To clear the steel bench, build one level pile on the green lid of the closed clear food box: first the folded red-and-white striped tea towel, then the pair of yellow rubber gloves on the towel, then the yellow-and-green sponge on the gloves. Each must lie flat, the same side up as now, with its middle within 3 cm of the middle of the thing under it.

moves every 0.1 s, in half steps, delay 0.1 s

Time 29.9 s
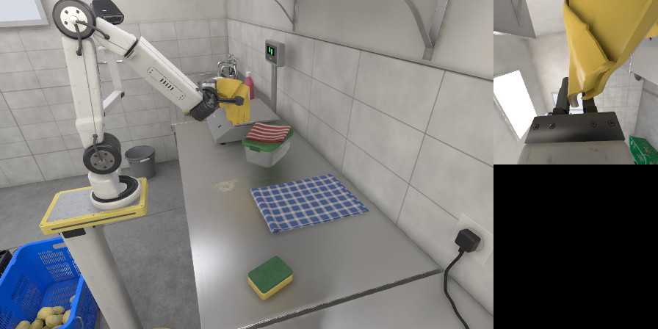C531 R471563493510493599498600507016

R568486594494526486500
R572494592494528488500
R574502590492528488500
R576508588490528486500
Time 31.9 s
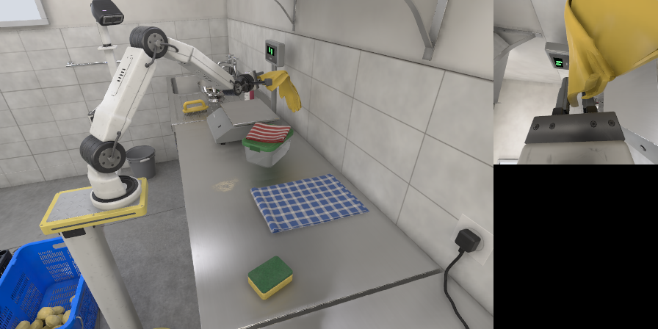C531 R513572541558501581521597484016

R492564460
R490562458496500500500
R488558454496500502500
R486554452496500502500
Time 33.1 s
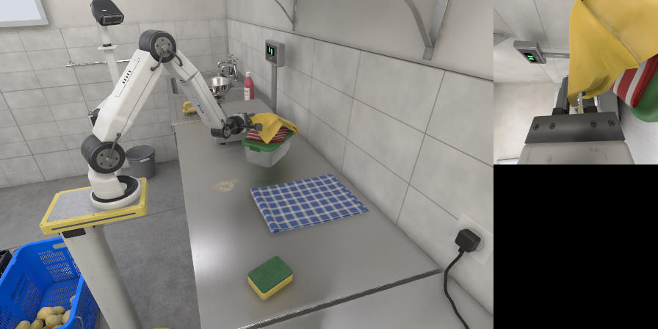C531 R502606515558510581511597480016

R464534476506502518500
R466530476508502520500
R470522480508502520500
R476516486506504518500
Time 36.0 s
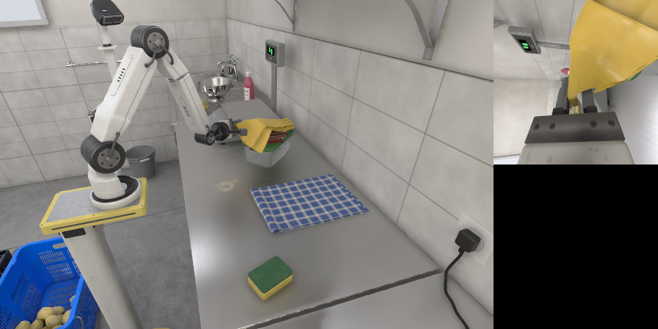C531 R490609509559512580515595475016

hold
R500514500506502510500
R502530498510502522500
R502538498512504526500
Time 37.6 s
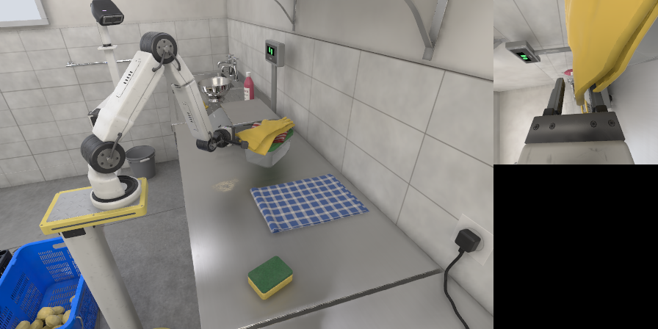C531 R490616508558515580497599483035

R464500448498500500500
R468502436494498500500
R480506426488494498500
R498512416480492496500
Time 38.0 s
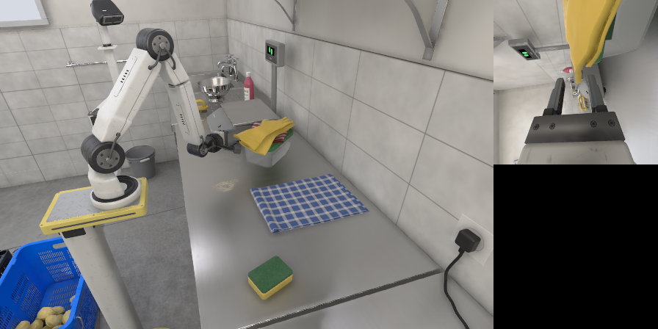C531 R483617497558517580497598481035

R512516404472490494500
R522518396468490492533
R528520392468490490500
R530520392468490490500
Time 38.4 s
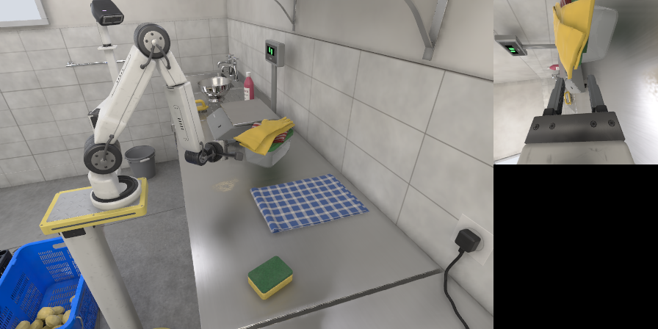C531 R485620477553529579503593464041

R532518390470492490500
R532518388472492490500
R532516388474492488500
R532514388474492488500
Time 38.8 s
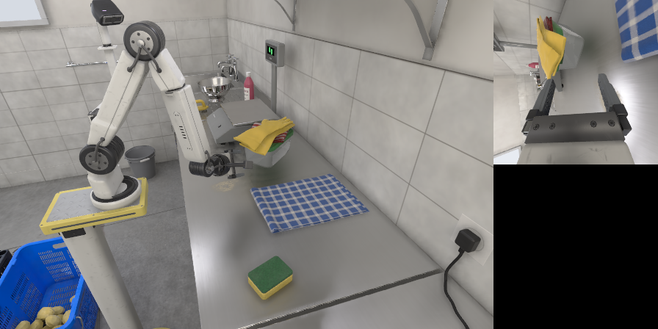C531 R491624454551542575513583445068

R530514386474492488500
R530514386476490486500
R530512386476490486500
R530510384478492486500
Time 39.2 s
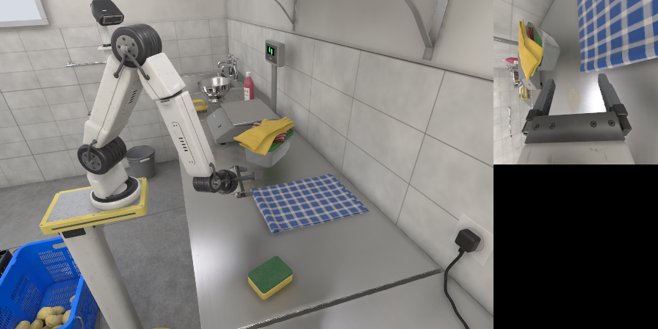C531 R498627429551551570524569432068

R528508384478492486500
R526508384478490486500
R526506384478490484500
R528506384478490484500
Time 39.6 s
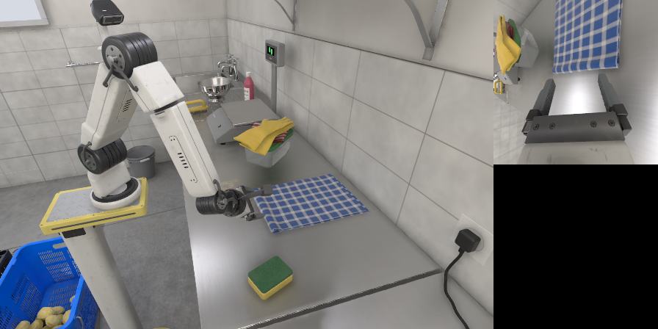C531 R504628405552556565536554424068

R526506384478490486500
R526506384478488486500
R524504384478486484500
R522504394480488484500
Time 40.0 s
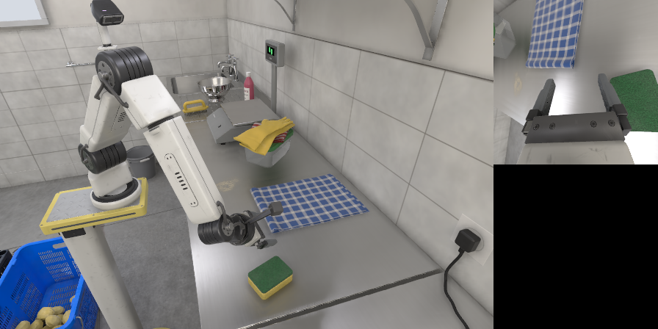C531 R510630380553560560547537420068

R518504410482488486500
R512502440486492490500
R504500474492496496500
hold
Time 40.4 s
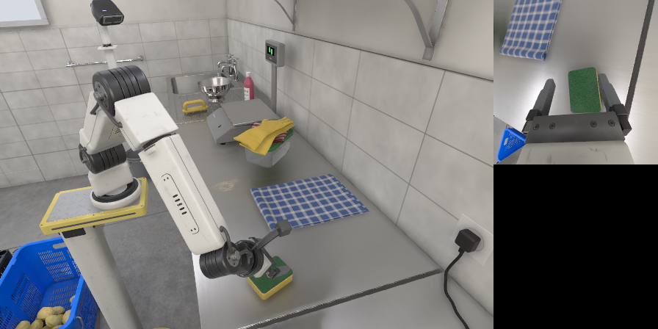C531 R513630361554562556557522421068

hold
hold
hold
R500528502
R498552502500502500500
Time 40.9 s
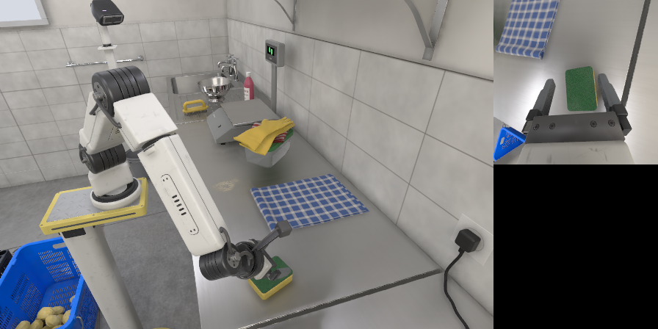C531 R513631360554563556558520421068

R498556502
R498542502
R496528506
R494516510
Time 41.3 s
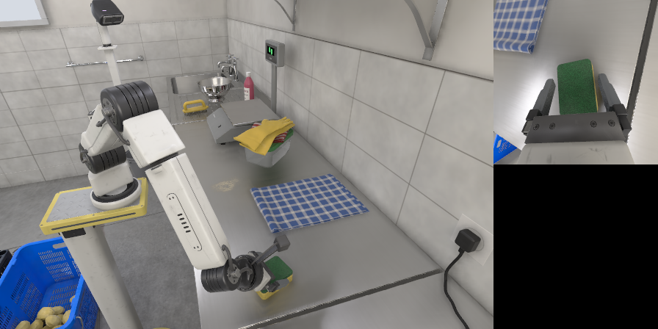C531 R513641361555563555557521420068

R494510510496500496500
R494510508490500492500
R494512506484500490500
R496518504482500488500
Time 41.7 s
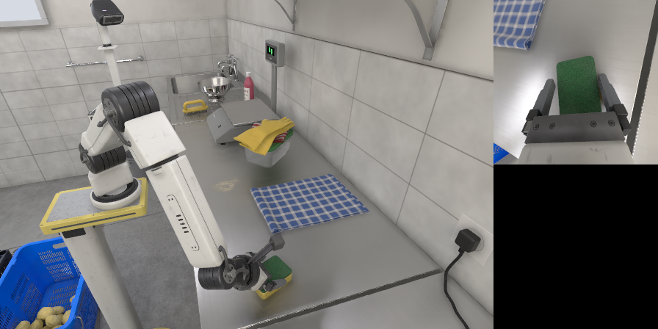C531 R512644363557563552558515420068

R500522502482500488500
R500524500486500490500
R500516500492500494500
hold
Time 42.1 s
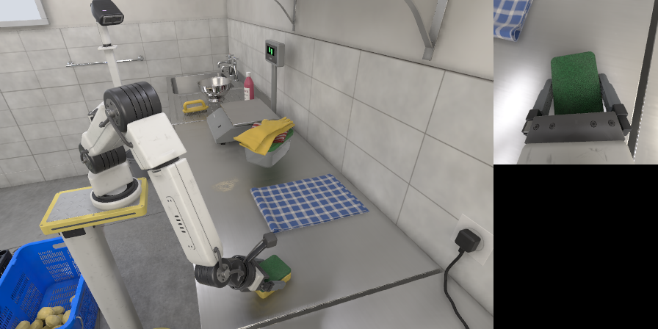C531 R511648363562564545558501419068

hold
R500500500500500500487
hold
hold
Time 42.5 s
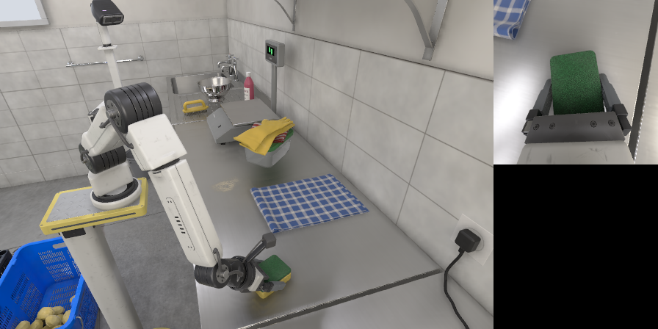C531 R511648363562564545558500419059

R500500500500500500497
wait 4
R502480508
R504458520500498500500
R510440546500494500500
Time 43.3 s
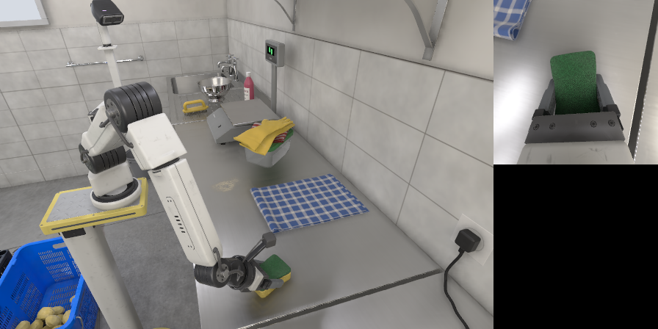C531 R512647364562564545558500419055

R516432574500490500500
R518432594500490500500
R518438604500490502500
R520444610500488502500
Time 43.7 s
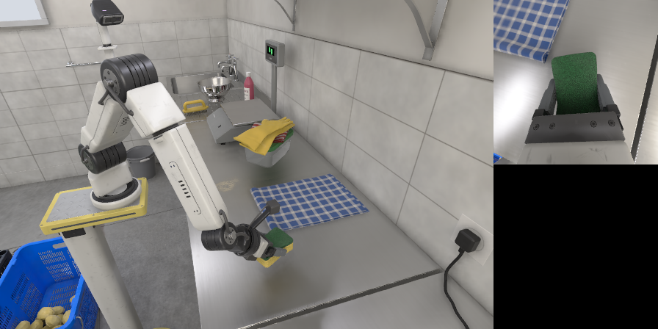C531 R514633378560565548563500422055

R520448614500488500500
R518452616502490500500
R516454616502490500500
R516456616500490500500
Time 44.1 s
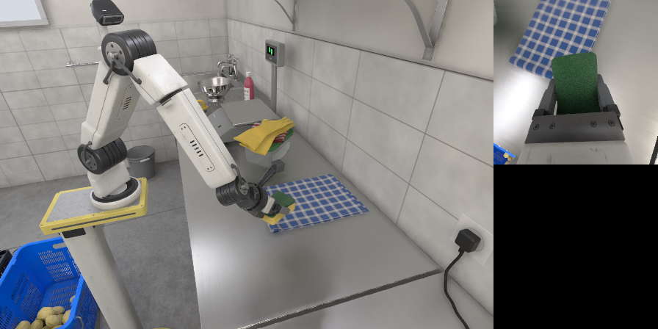C531 R518622402555565552569500427055

R514458616500490500500
R514458618500490500500
R512458618502492500500
R510460618502492500500
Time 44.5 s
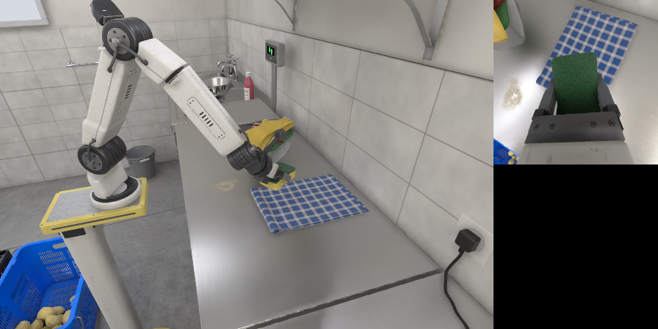C531 R521613426551565556574500432055

R508462618500492498500
R508464620500492498500
R506466620502492498500
R504470622502492498500
